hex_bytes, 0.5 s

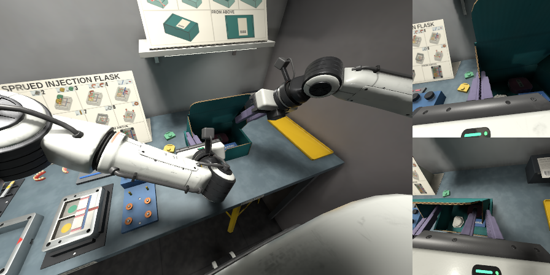R 134 308 415, -40 77 49, 91 28 30, 26. L -59 348 371, -31 33 89, 94 0 33, 2. Base. Head -22 44. Camera 1254, 0 69 72, 100 0 0

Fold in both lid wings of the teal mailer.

80C82166280D7EB7CABE3800800800800800800FFF800800800800800
